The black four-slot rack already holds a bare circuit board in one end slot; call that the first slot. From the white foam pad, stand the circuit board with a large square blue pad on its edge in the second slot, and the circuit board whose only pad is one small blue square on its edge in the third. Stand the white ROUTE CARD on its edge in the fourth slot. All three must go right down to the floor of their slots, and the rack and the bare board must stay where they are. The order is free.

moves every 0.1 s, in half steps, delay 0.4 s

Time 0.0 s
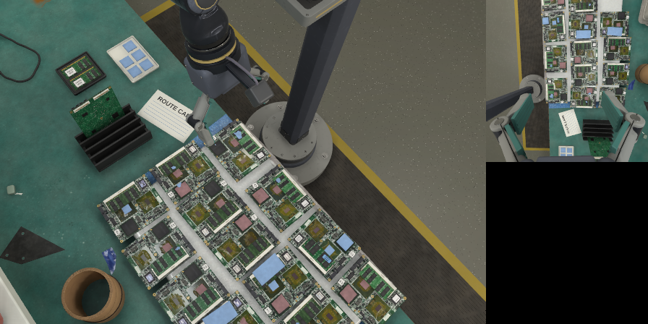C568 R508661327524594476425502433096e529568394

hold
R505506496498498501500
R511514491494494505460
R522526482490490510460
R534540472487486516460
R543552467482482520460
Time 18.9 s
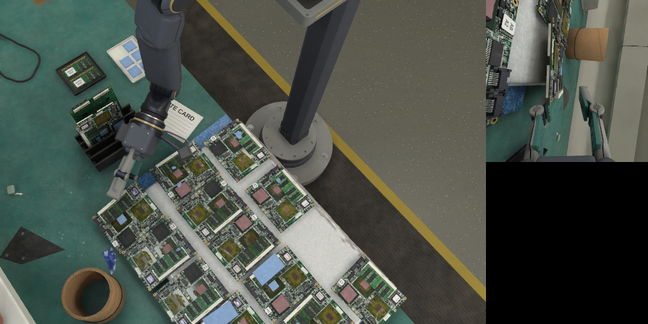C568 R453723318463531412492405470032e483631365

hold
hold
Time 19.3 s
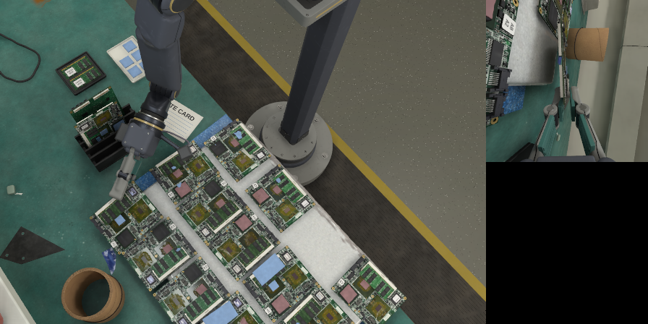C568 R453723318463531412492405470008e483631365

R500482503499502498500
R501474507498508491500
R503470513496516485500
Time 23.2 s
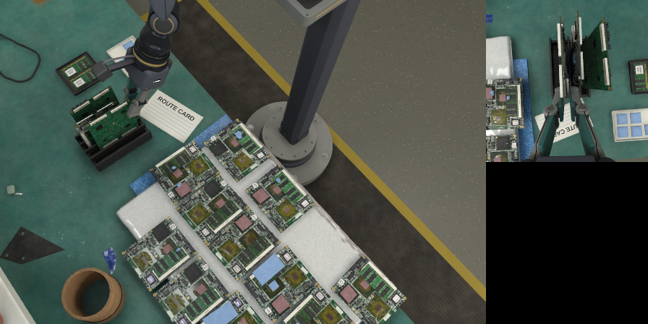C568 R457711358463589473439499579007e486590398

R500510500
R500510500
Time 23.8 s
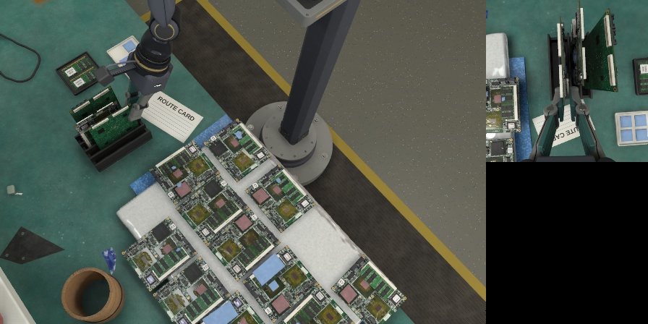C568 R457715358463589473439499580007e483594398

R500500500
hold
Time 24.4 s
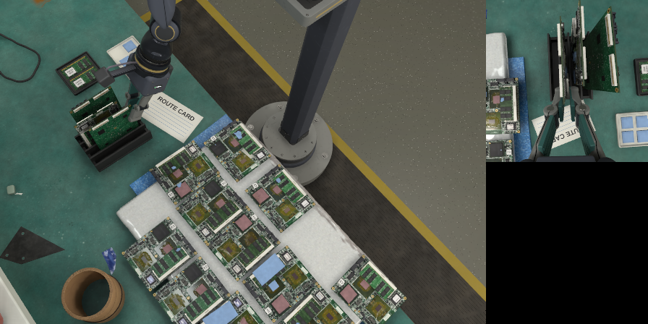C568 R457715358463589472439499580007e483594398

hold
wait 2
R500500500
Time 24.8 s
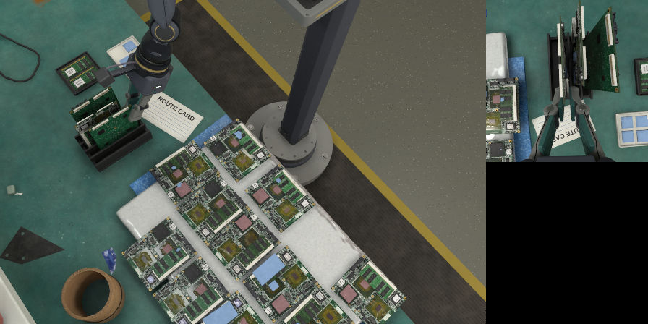C568 R457715358463589473439499579007e483594398

R501496502
R507484505
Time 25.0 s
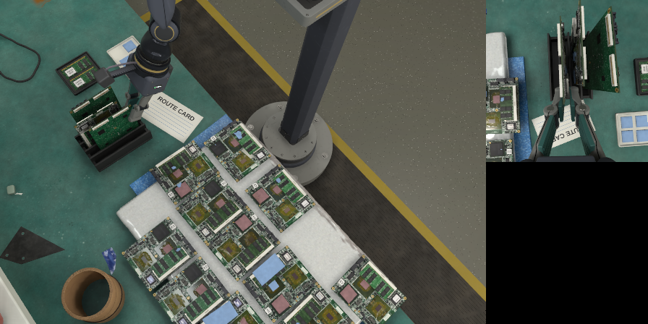C568 R457715358463589473439499579008e483594398

R513468510
R523448515
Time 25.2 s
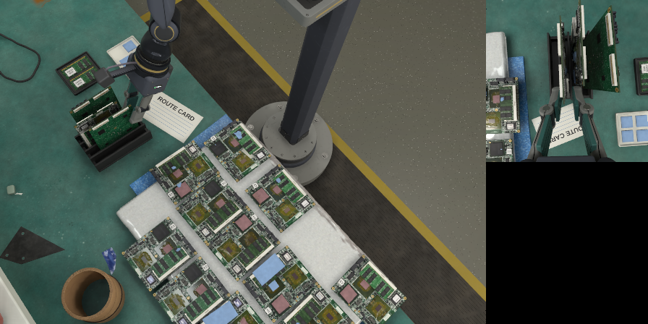C568 R457715358463589473439499579016e483594398

R528442516
R525462503500498500500
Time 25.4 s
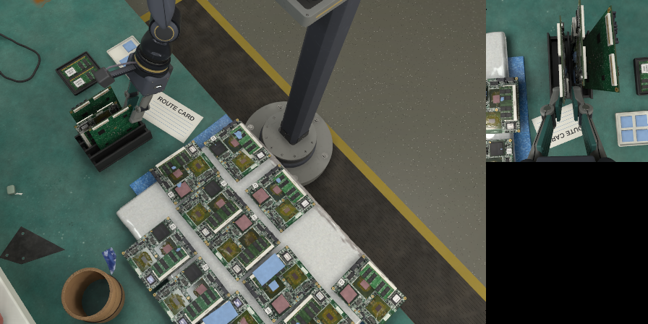C568 R457715359463589473439499579014e483594398

R525490487503494497486
R531514478506486492500
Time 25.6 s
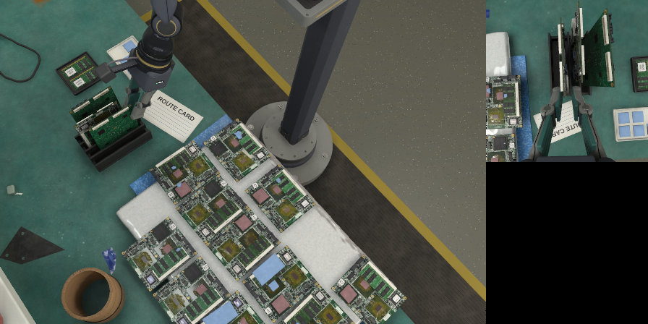C568 R459711360463589473439499579014e486590399

R532540476511476488500
R526574481514466486500
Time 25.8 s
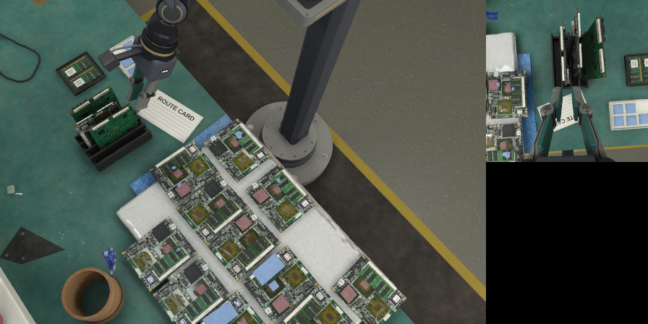C568 R462705361463589473439499579014e492584401

R519594485516464485500
R508590488513472487500
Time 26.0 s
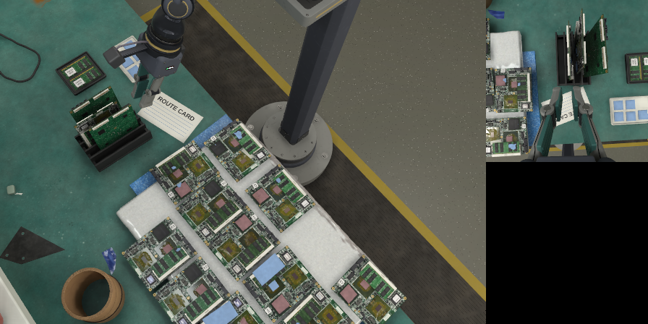C568 R465703360464589473438499578014e494582400

R502572490508480491500
R499546493503490495500
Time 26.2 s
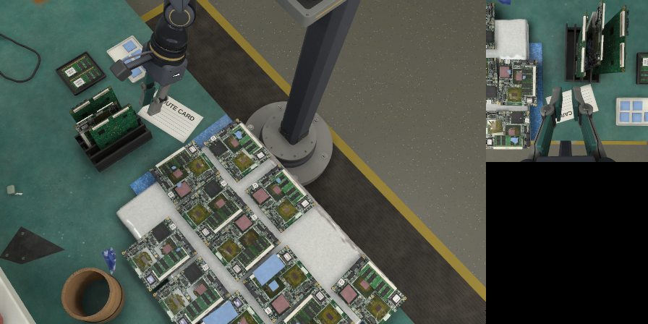C568 R468707357471592474431499572014e493584396

R498524494502498499500
hold
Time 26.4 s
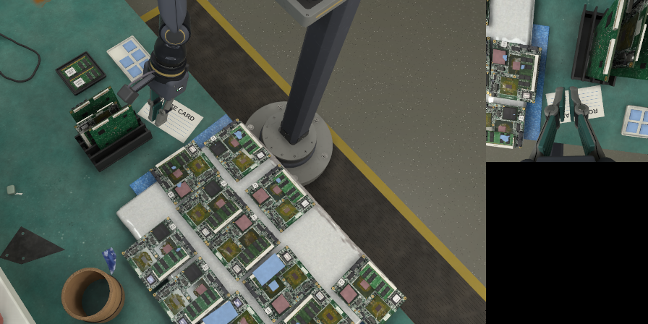C568 R470718356480595476421499562002e487592390

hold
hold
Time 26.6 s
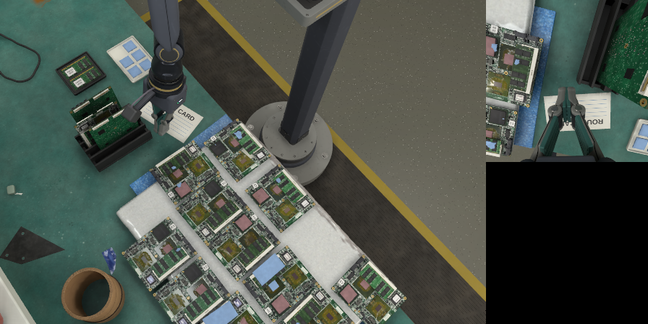C568 R471727355485596478417500555000e483599386

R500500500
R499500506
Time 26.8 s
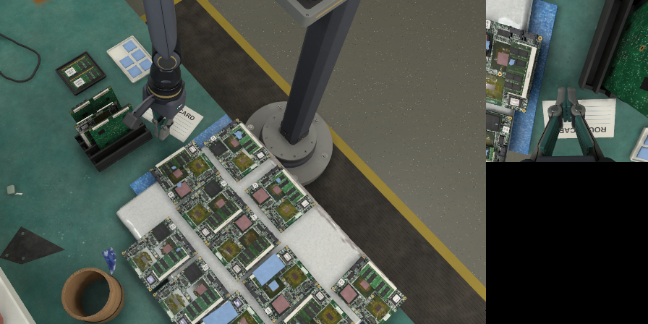C568 R470730354486597479416500554000e482602385

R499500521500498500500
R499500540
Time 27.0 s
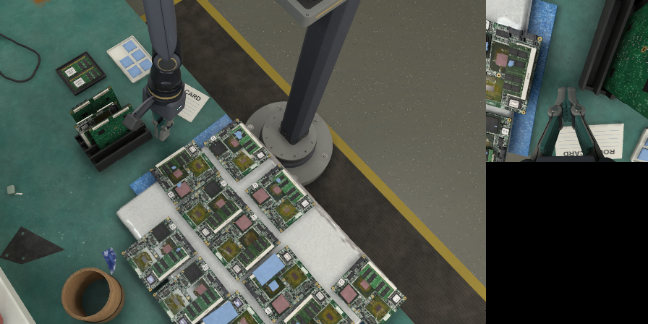C568 R470730354486597479416500554000e482602385

R496502558500498500500
R496502565500496500500
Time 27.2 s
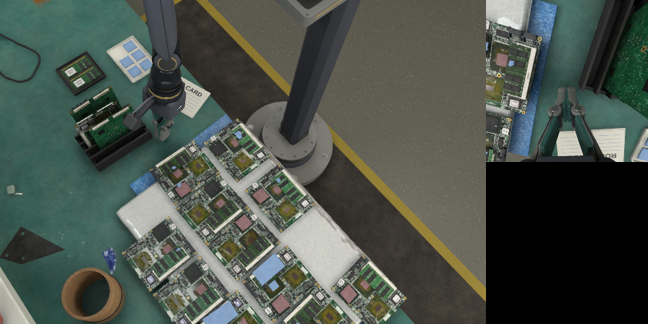C568 R470730354486597479416500554000e482602385

R499502555
R499504542
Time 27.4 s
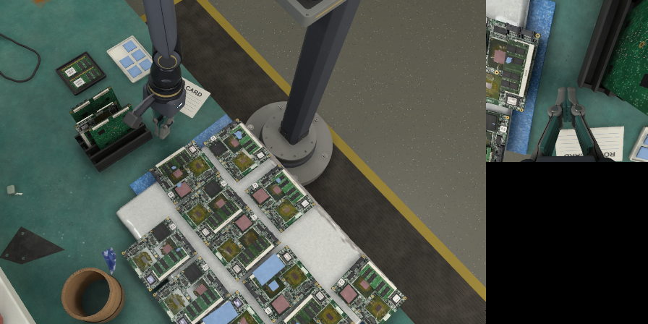C568 R470730356486597479416500554000e481602387

R499510521
R499512506
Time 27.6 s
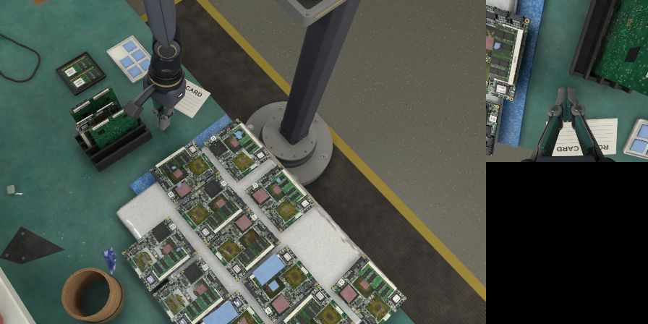C568 R470730362486597478415500553000e479602393

R500510500
R503506503
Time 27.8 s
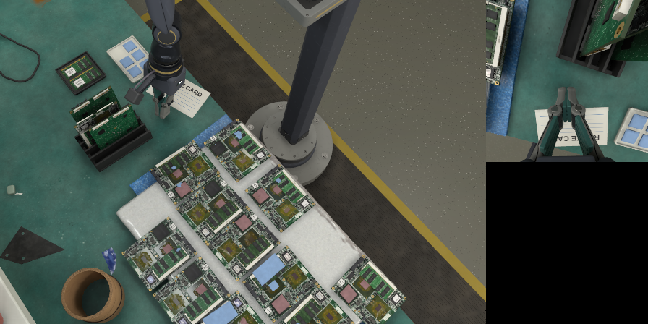C568 R470730369487597478415500552000e476602400

R509502511e500500503
R516500520e499498511
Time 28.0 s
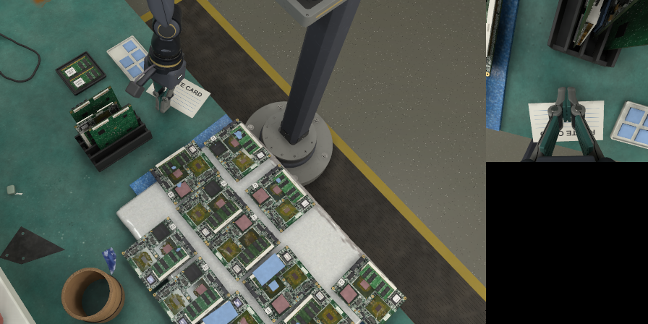C568 R469731371487597478415500552000e475603402

R517500525
R516498520
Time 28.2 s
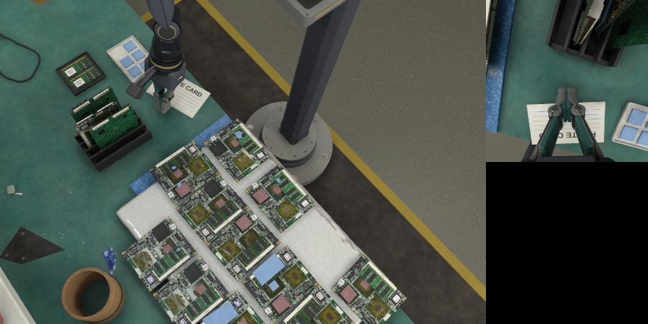C568 R469732372487597478415500552000e474605402

R512492511501498502500
R511486507505498506524
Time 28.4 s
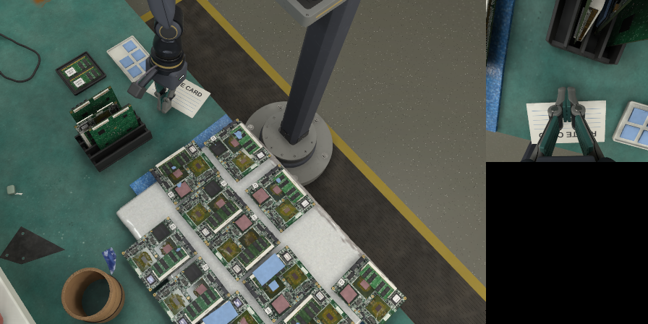C568 R470732373487597478415500552000e474605403

R522480508510498515500
R534478511516496526500
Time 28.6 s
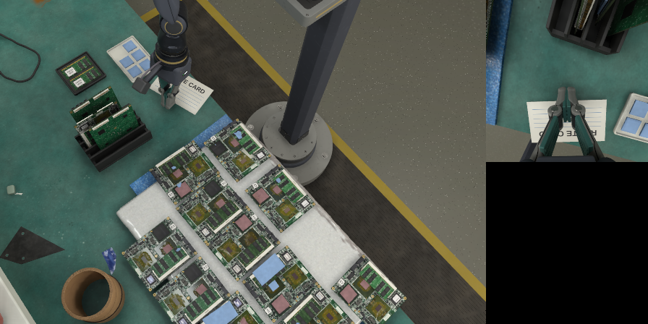C568 R472732375487597478415500552000e474605405

R533480506524492539500
R530486496529488546500
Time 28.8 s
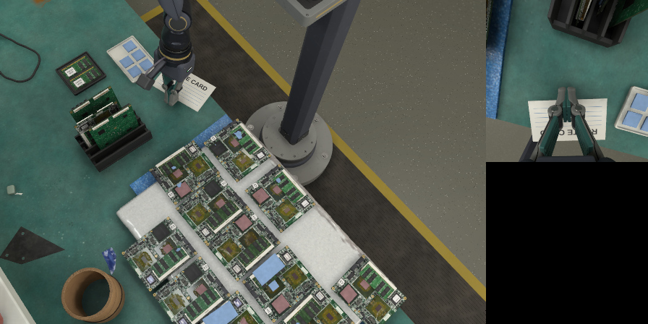C568 R474732377486597478414500552000e474604406

R530490483530484550500
R536494478529482551500e588562343
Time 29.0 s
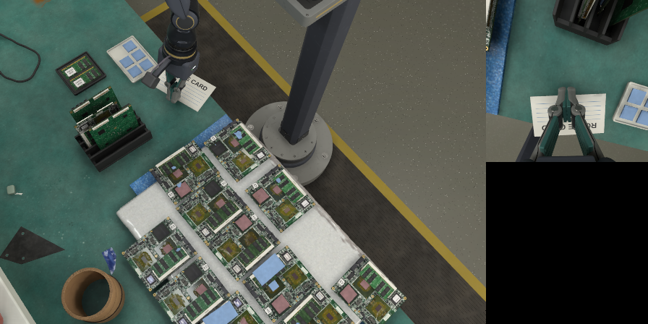C568 R476729377481596481414493551000e476602402

R552496488526480551500
R565496507523478551500
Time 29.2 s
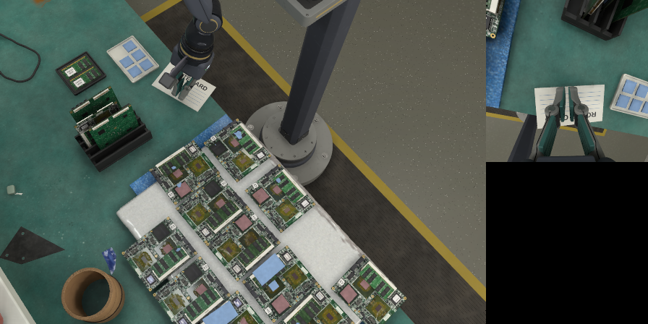C568 R480727378468594489415477547009e481601390

R568498532522476549500
R562500550519472549500
